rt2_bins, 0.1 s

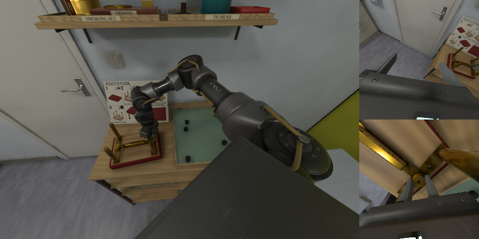R 521 -199 901, -2 0 -100, 46 -89 -1, 31. L 472 392 1266, 79 -17 -59, -27 -96 -9, 110. Base. Head -41 46. Camera 110 -53 1486, 52 -45 -72, -66 -76 0

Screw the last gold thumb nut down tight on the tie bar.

0 128 128 128 128 127 87 206 128 128 128 128 128 128 0 128 128 128 128 128
